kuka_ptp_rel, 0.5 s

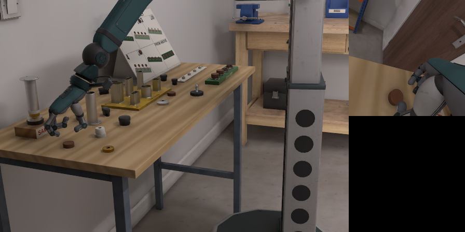R joints -43 96 41 6 0, 568 503 34, -1 0 -100, 73 69 -1, 26, tips 17 19 107, 16 75 108, 7 44 74. Torso joints 888. Base. Camera 8 1684 504, 20 -93 -32, -98 -20 -4

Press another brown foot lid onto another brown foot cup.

PTP_REL {A1 -0.09, A2 2.24, A3 -3.63, A4 1.39, A5 -0.17}
SET_torso({t1 -1.9})
